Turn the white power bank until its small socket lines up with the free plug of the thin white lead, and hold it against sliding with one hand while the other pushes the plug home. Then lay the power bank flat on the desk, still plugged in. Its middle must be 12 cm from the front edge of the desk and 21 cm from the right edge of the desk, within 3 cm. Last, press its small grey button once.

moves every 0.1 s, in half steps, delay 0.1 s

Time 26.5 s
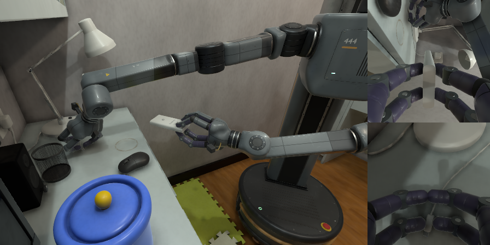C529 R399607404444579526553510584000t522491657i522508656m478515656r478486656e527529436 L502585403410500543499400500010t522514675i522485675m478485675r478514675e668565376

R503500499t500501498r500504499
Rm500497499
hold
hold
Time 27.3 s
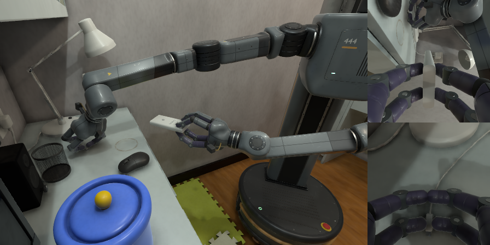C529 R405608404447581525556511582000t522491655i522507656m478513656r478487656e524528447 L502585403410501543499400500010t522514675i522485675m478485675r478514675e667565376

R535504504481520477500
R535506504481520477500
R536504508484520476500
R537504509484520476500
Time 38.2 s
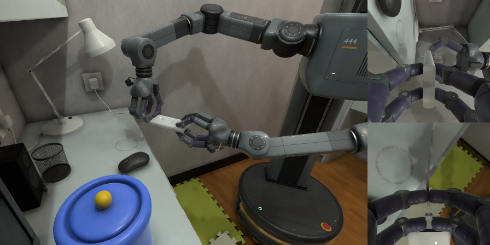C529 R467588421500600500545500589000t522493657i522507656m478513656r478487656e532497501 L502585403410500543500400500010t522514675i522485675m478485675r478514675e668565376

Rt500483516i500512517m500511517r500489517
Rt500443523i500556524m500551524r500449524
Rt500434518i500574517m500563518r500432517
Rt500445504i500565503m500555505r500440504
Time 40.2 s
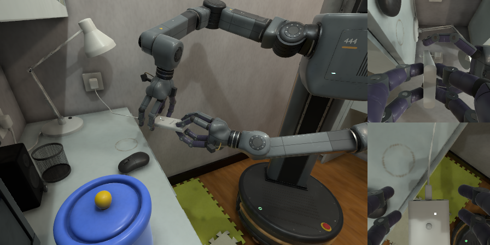C529 R477584416476596512545500589095t522439676i522553676m478556676r478446676e534492502 L502585403410500543500400500010t522515675i522485675m478485675r478515675e667565376

R524492488508500512500t500509500i500496500m500496500r500505500
R524492488507500514500t500509500i500498500m500496500r500502500
R524492488507500514500t500501500i500493499m500493499r500507499
R525490486507500514500t500500499i500499500m500499500r500501500
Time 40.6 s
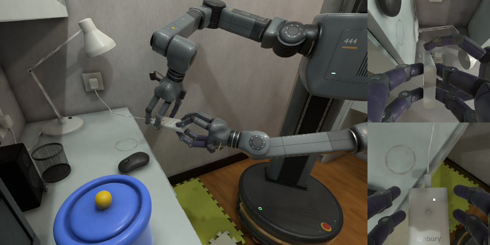C529 R482582414466592517545500589079t522449676i522548676m478549676r478452676e533492500 L502585403410500543499400500010t522515675i522485675m478485675r478515675e667565376

R524492488507500514500t500504499i500495499m500495499r500506499
R518494492504500510500t500515499i500484498m500484498r500516498
Rt500503500i500502500m500501500r500498500
Rr500494501
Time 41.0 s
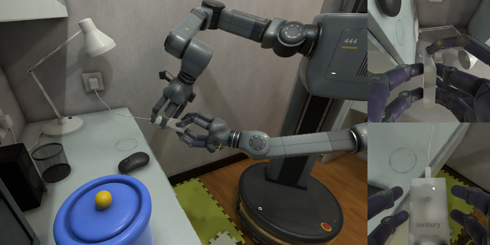C529 R486580412458588521545500589061t522457675i522538675m478541675r478458675e532493498 L502585403410500544500400500010t522515675i522485675m478485675r478515675e668565376

Rt500501500i500500501m500501500r500499500
Rt500512500i500493500m500499500r500500501
Rt500512500i500489500m500499500r500501500
Rt500505500i500495500m500501500r500499500
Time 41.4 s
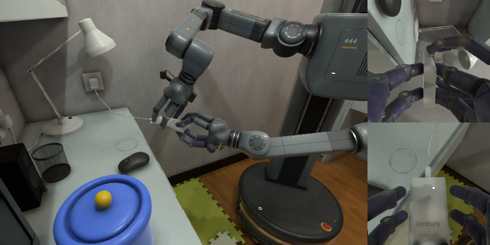C529 R486580412458588521545500589057t522462676i522538676m478544676r478455676e532493498 L502585403410501543499400500010t522515675i522485675m478485675r478515675e667565376

Ri500499500m500499500r500502499
Rt500509498i500488497m500485497r500515497
Rt500503500i500498500m500495500r500505500
Rt500500501m500499500r500501500
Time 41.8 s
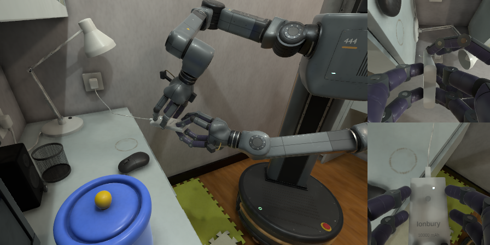C529 R486580412458588521545500589042t522469675i522530675m478541675r478458675e532493498 L502585403410500543499400500010t522515675i522485675m478485675r478515675e668565376

Rt500508498i500488497m500482497r500518497
Rt500520493i500471490m500466491r500534491
Rt500522491i500468487m500462488r500538488
Rt500490503i500514504m500497500r500503500 Lt500471485r500459475
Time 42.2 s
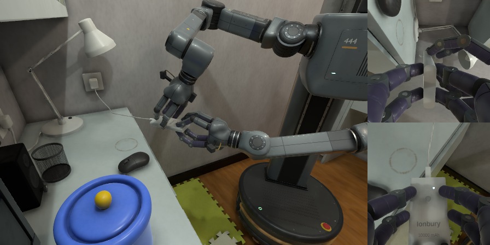C529 R486580412458588521545500589011t522482671i522513670m478540676r478459675e532493498 L502585403410500543499400500010t522515675i522485675m478485675r478515675e667565376

Rm500492501r500511501
Ri500526509m500490500r500513500
Rm500487499r500515499
Rm500486498r500516498
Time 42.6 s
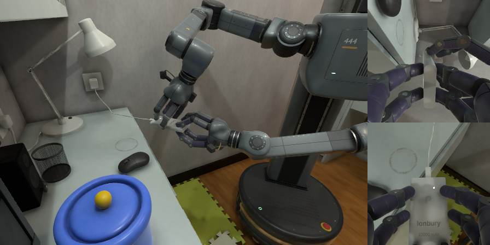C529 R486580412458588521545500589043t522468676i522531676m478541677r478459677e532493498 L502585403410501543499400500010t522515675i522485675m478485675r478515675e667565376

Rm500484498r500518498
Rm500482498r500519497 Lt500474486i500538478m500536480r500462478
Rm500481497r500521497 Lt500488495i500518492m500517493r500482492
Rm500479496r500522496 Lt500501500i500500501m500500501r500500501
Rm500478496r500524495 Lt500502500i500499500m500499500r500501500
Rm500477495r500525494 Lt500502500i500497500m500497500r500502500
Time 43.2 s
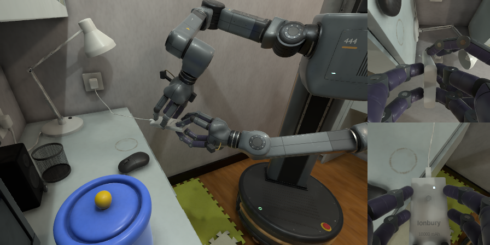C529 R486580412458588521545500589045t522467676i522532676m478541678r478459678e532493498 L502585403410501544499400500013t522517676i522484676m478484675r478517676e668565376

Rm500475494r500527494 Lt500503499i500497499m500497499r500503498
Rm500474494r500528493 Lt500509500i500490500m500490500r500510499
Rm500472493r500529492 Lt500509500i500489500m500489500r500510500
Rm500471492r500531491 Li500492501m500492501
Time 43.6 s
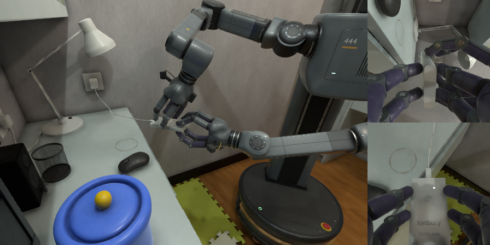C529 R486580412458588521545500589045t522467676i522532676m478541678r478459678e532493498 L502585403410500543500400500026t522523676i522478675m478478675r478522675e667565376

Rm500470492r500532491
Rm500468491r500533490
Rm500467490r500534490
Rm500465489r500535489
Rm500464489r500537488
Rm500463488r500538487
R500498500m500462487r500539487 Lt500502500i500499500m500499500r500502500
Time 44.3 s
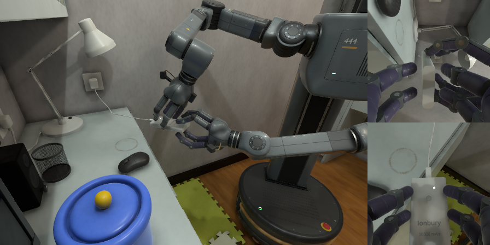C529 R486580412458588521545500589045t522467676i522532676m478541677r478460677e532493498 L502585403410500543500400500036t522527676i522472676m478472676r478527676e668565376

R481498510m500460486r500540486 L522500489t500511500i500490500m500490500r500510500
R456498523m500459485r500541485 L551500475t500504500i500498500m500498500r500503500
R433504531501504503500m500458485r500542485e502502505 L573498465t500508500i500492500m500492500r500508500e572510445
R420510532501510503500m500457484r500543484 L580494461t500512500i500487500m500487500r500513500e579504444
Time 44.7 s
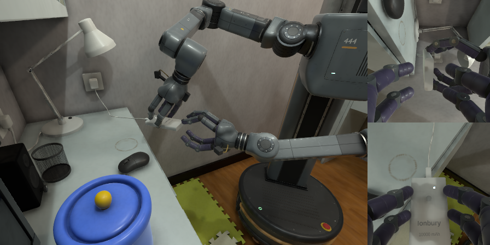C529 R477581416458588522546500589045t522467676i522532676m478540677r478460677e533493499 L512585399410500543500400500048t522534676i522467676m478467676r478533676e678567369

R413516534501512503500m500456484r500544483 L585494457t500521500i500479500m500479500r500521500
R410520535502512505500m500455483r500545483 L592492455t500516500
R410520535502512505500r500546483 L596490455
R413518534500512504500m500454483 L595488452
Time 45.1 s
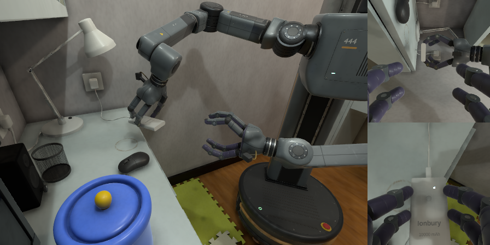C529 R457586424459587527555500584045t522467676i522532676m478540677r478460677e530497496 L532583389410501543499400500087t522554676i522447676m478447676r478553676e698568358

R413518534501514507500m500453482r500547482 L566492466m500498500
R410518535501514507500m500452482 L526496489i500499500
R408520534500512504500
R408520534502512505500 L499500502
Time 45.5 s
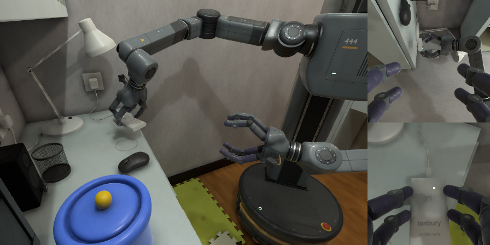C529 R436590432459585533563501577045t522467676i522532676m478540677r478460677e527505490 L540582385410500543500400500089t522554676i522446676m478446676r478554676e706567356

R416522533502510505500
R424524532500510504500
R440530530500506504500
R456538528500502504500
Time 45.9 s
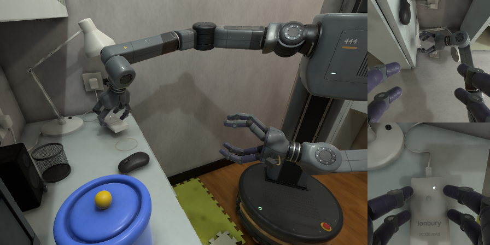C529 R420597439461584537569500572045t522467676i522532676m478540677r478460677e524517482 L541582385410500543500400500089t522554676i522446676m478446676r478554676e707567355

R473534519
R489524511
R499512502
R500502500
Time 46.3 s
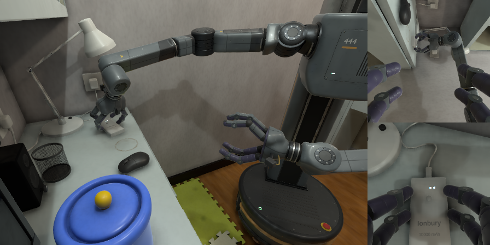C529 R416603442460584537569501572045t522467676i522532676m478540677r478460677e524520480 L541582385410500543500400500089t522554676i522446676m478446676r478554676e706567356

hold
hold
hold
Rt500492500i500509500m500459485r500540485
Rt500483500i500517500m500468489r500532489
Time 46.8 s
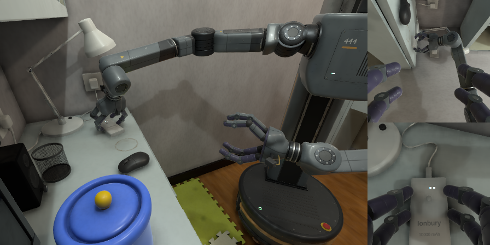C529 R416603442459584537569502572048t522466676i522534676m478540677r478460677e524520480 L541582385410500543500400500089t522554676i522446676m478446676r478554676e706567356

R500496500i500516500m500470489r500529489
Rm500472490r500528490
Rm500473491r500526491
Rm500475492r500525492
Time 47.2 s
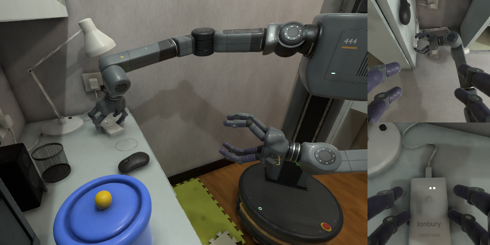C529 R415603442459584537569502572079t522451676i522549676m478541675r478459675e524520480 L541582385410500543500400500089t522554676i522446676m478446676r478554676e706567356

Rm500477493r500523493
Rm500478494r500521494
Rm500480495r500520495
Rm500481496r500518496
Rm500483496r500517497
Rm500485497r500515497
Rm500486497r500513498
Rm500488498r500512498
Rm500489499r500510499
Rm500491499r500509499
Rm500493499r500507499
Rm500494499r500506499
Rm500496500r500504500
Rm500497500r500503500
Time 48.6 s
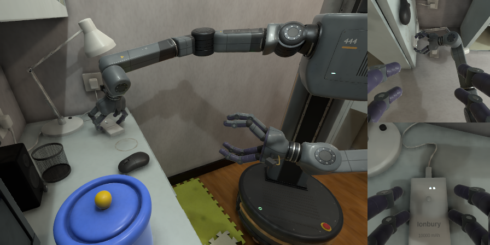C529 R415603442459584537569502572079t522451676i522549676m478541675r478458675e524520480 L541582385410500543500400500089t522554676i522446676m478446676r478554676e706567356

Rm500499500r500502500
Rm500499500r500501500
Rm500501500r500499500
Rm500502500r500497500
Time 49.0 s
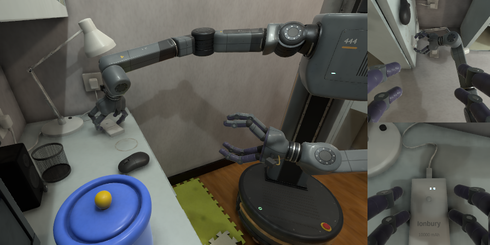C529 R415603442459584537569502572079t522451676i522549676m478542675r478458675e524520480 L541582385410500543500400500089t522554676i522446676m478446676r478554676e706567356

Rm500504500r500496500
Rm500505500r500495500
Rm500505501r500495501
hold
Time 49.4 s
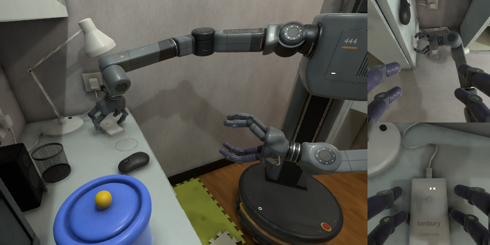C529 R415603442459584537569502572079t522451676i522549676m478547676r478453676e524520480 L541582385410500543500400500089t522554676i522446676m478446676r478554676e706567356

Rm500502500r500498500
Rm500501500
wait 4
R502494501
R502482501
R500468500
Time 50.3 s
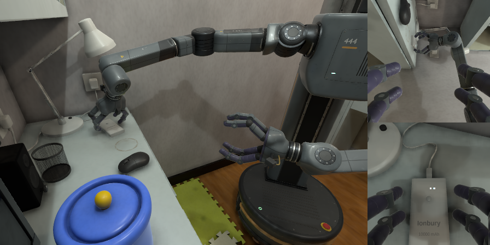C529 R416602442459584537569502572079t522451676i522549676m478549676r478451676e524519481 L541582385410500543500400500089t522554676i522446676m478446676r478554676e706567356

R501458498
R503460499
R502478501
R500494500
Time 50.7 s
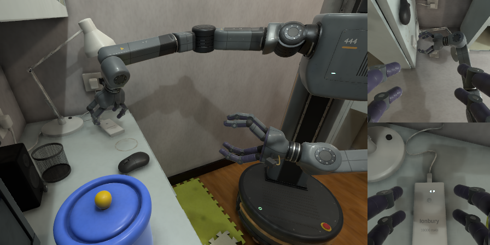C529 R416594442459584537569502572079t522451676i522549676m478549676r478451676e524516483 L541582385410500543500400500089t522554676i522446676m478446676r478554676e706567356

hold
hold
hold
hold
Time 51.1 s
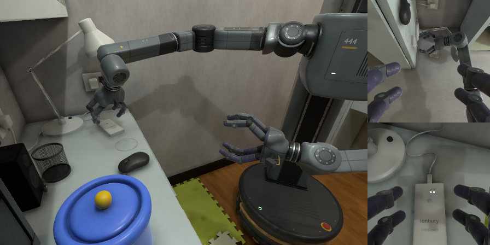C529 R416594442459584537569502572079t522451676i522549676m478549676r478451676e524516482 L541582385410500543500400500089t522554676i522446676m478446676r478554676e706567356

Rt500510503i500497502m500497502r500503503
Rt500536506i500488506m500488506r500512507
Rt500562500i500474510m500474510r500526510
Rt500578484i500467508m500467508r500533508
Rt500564475
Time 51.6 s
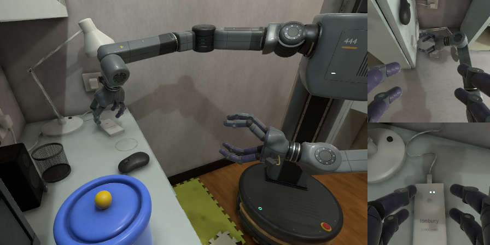C529 R416594442459584537569502572019t522497681i522536685m478536685r478464685e524516482 L541582385410500543500400500089t522554676i522446676m478446676r478554676e706567356

Rt500537480i500484501m500484501
Rt500519488i500479498r500508499
Rt498509493i500470494m500493497r500508497
Rt491501496i500461480m500489486r500510486
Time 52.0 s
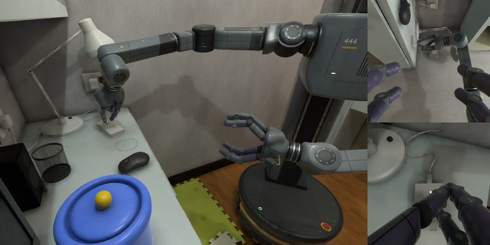C529 R416594442459584537569502572000t522525674i522536689m478515687r478486687e524516482 L541582385410500543500400500089t522554676i522446676m478446676r478554676e706567356

Rt484487500i500470461m500489464r500507465
Rt482480500i500483451m500504449r500497453
Rt488480501i500488451m500506456r500495459
Rt496492499i500502472r500494474
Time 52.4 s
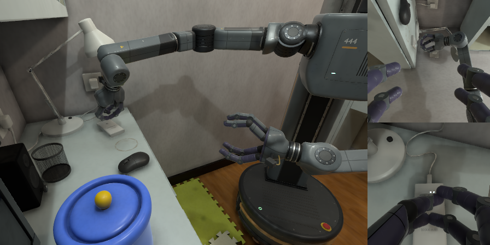C529 R416594442459584537569502572000t504507675i522510649m478508647r478492648e524516482 L541582385410500543500400500089t522554676i522446676m478446676r478554676e706567356

Rt497494499i500505490m500503495
Rt497497500i500502497m500502497r500497496
R499500502i500501498m500501498r500499498
R495514507t500501500
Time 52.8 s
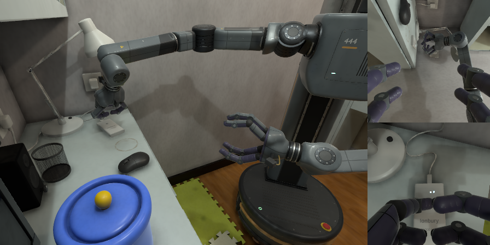C529 R416594442459584537569502572000t500498675i522515632m478513631r478486631e524516482 L541582385410500543500400500089t522554676i522446676m478446676r478554676e706567356

R488532513t500501500i500499499
R489538511
R493532506t500501500
R500516500t500502500i500499499
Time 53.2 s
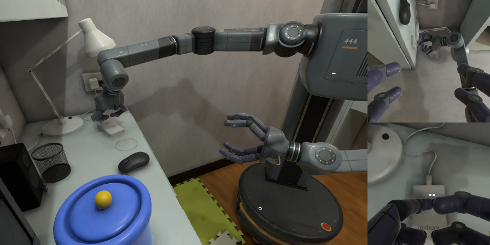C529 R414600444460584537569501572000t500499675i522514631m478513630r478486630e524520480 L540582385410500543500400500089t522554676i522446676m478446676r478554676e706567356

R502502501t500501500
Rt500500501
Rt500499501
R500500500
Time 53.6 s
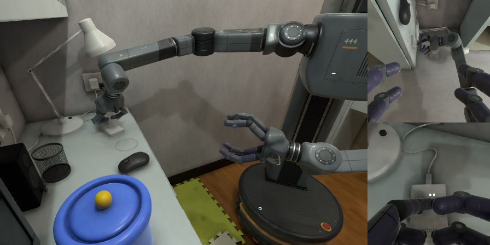C529 R414602444459584537569502572000t500500676i522514630m478513630r478486630e524520480 L541582385410500543500400500089t522554676i522446676m478446676r478554676e706567356

R500502500
R500506500
R500508500
R500508500
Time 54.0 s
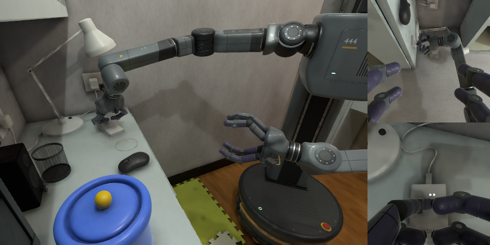C529 R413603444459584537569502572000t500500676i522514630m478513630r478486630e524520480 L541582385410500543500400500089t522554676i522446676m478446676r478554676e706567356

R501508498
hold
R500508500
hold
R500500500
hold
R500502500
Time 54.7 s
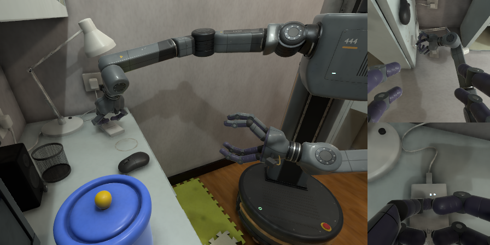C529 R413603444459584537569502572000t500501676i522514630m478513630r478486630e524521480 L541582385410500543500400500089t522554676i522446676m478446676r478554676e706567356

Rt500498501
hold
hold
R504474500
R511448500
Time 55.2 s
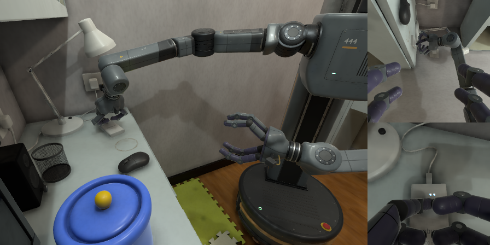C529 R414601444459584537569502573000t500499676i522514630m478513630r478486630e524519481 L540582385410500543500400500089t522554676i522446676m478446676r478554676e706567356

R536444502
R565456498t500501500
R582466499
R588474501
